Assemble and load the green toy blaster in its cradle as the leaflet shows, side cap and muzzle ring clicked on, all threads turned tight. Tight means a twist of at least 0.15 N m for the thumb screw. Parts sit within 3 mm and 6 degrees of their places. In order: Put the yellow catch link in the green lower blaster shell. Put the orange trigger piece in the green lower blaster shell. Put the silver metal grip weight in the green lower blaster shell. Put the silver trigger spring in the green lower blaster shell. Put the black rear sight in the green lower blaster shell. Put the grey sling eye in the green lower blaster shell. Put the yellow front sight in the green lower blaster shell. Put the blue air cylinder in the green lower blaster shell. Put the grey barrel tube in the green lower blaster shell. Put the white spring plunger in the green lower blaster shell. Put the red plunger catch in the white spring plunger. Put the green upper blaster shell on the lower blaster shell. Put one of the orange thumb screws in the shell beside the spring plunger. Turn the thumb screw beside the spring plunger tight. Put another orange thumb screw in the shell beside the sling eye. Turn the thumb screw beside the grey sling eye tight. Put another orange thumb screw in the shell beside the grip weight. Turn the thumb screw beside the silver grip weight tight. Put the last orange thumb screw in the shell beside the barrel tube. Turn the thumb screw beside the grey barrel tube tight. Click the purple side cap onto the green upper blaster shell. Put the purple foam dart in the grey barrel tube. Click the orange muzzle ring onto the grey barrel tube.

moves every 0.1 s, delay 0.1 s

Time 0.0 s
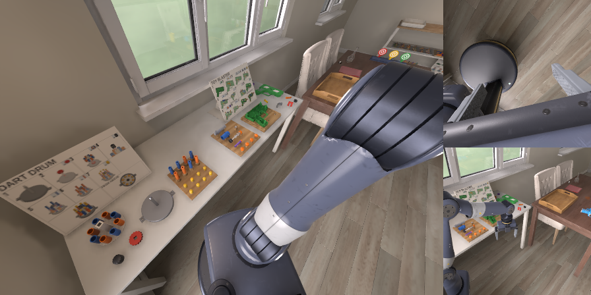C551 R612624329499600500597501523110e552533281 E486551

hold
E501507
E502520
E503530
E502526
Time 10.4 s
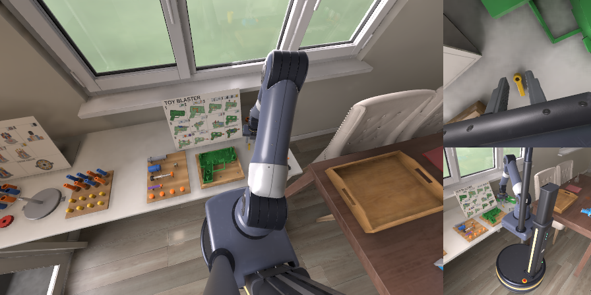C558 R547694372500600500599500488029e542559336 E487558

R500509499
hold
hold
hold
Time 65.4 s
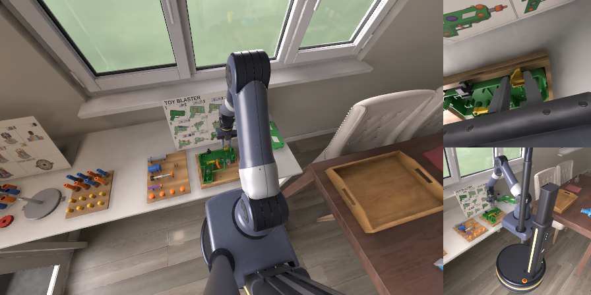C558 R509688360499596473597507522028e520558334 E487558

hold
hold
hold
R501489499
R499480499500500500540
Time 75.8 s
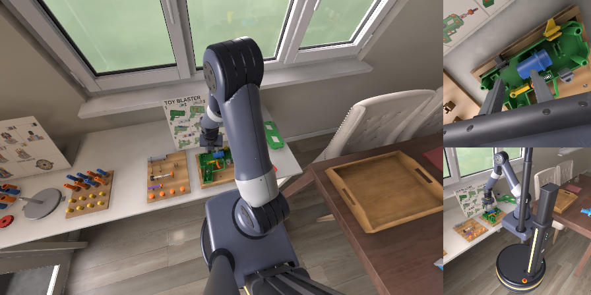C558 R488680348500600500600500492039e507545315 E487558

R441500497500527501500
R440500498500527501500
R440500498500527501500
R441499497500527501500
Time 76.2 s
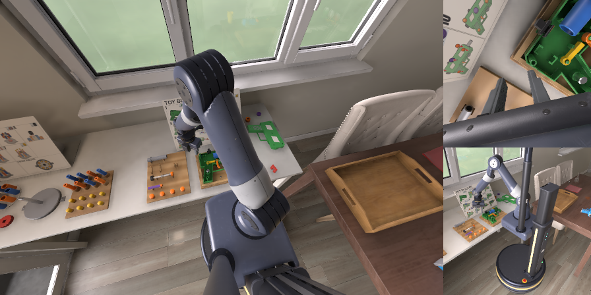C558 R459680347500600500586500449036e490552312 E487558

R441499497500527501500
R441499497500526501500
R442499498500526501500
R446500498500526501500
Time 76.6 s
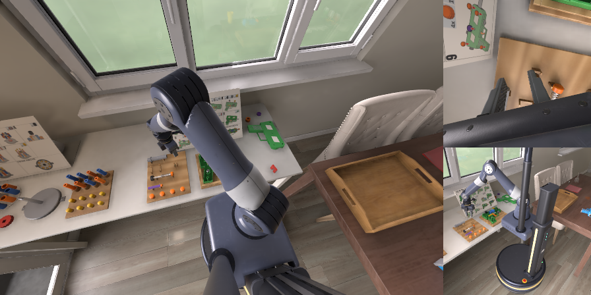C558 R436680346501600500563500422036e481558310 E487558

R456503498500525501500
R475510498500521501500
R492514499500517501500
R500510500501510501500
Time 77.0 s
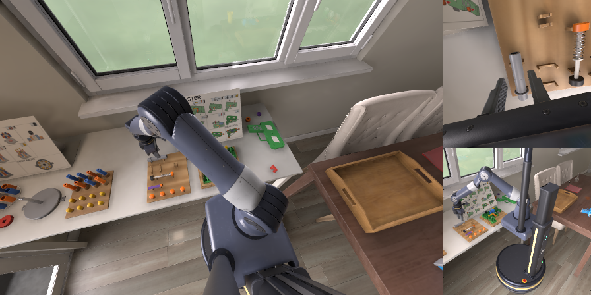C558 R417682345501600500531500405036e471568310 E487558

hold
hold
hold
hold
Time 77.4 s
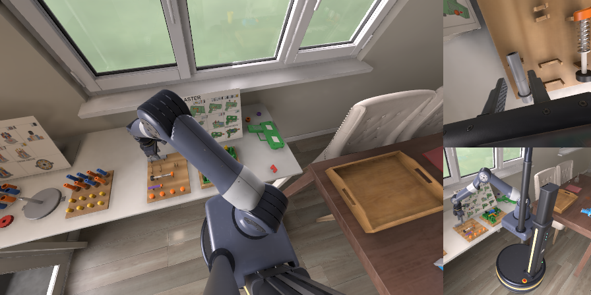C558 R417685346500600501523501403036e470570310 E487558

hold
R502499500
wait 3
R500506498500499500500
R499513497
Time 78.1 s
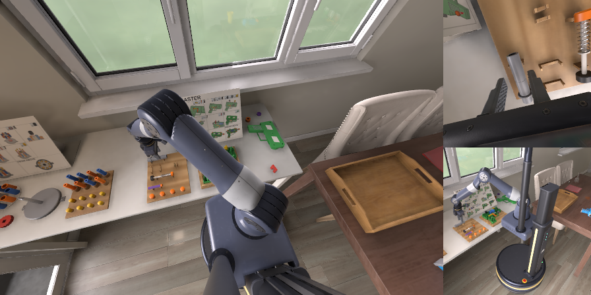C558 R417685346500600501523501403036e470569310 E487558

R499516497500499500500
R500513499
R501507500
R501502500
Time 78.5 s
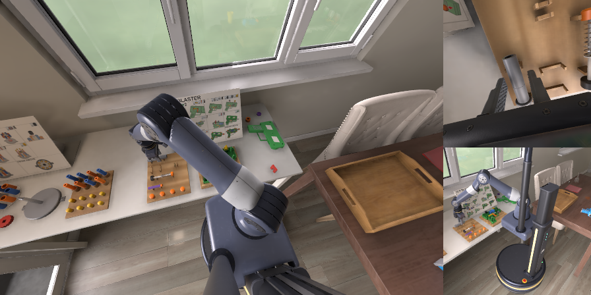C558 R417691345500600500524500403036e468573311 E487558

hold
hold
R501499499500500500477
hold
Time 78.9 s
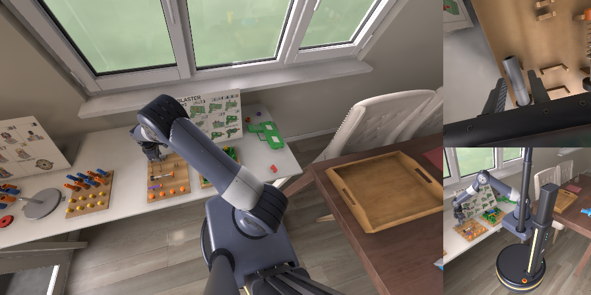C558 R417692345500600500524500403036e468574311 E487558

hold
hold
hold
hold
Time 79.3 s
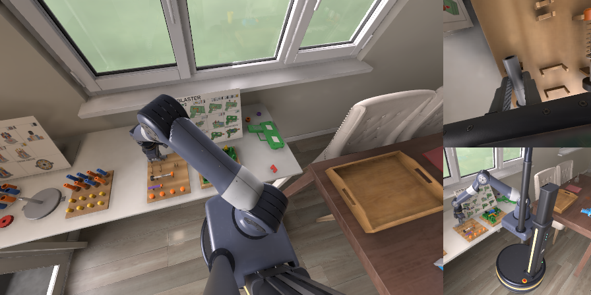C558 R417692345500600500524500403021e468574311 E487558

R501497500
R501489500500500500490
R502479500
R506465500
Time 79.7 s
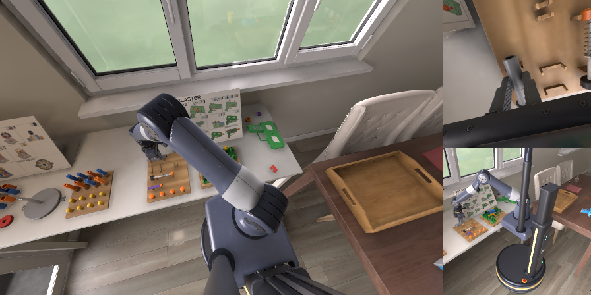C558 R417689345500600500524500403021e469573311 E487558

R515459500
R535471502
R555488505
R564498506499500500500
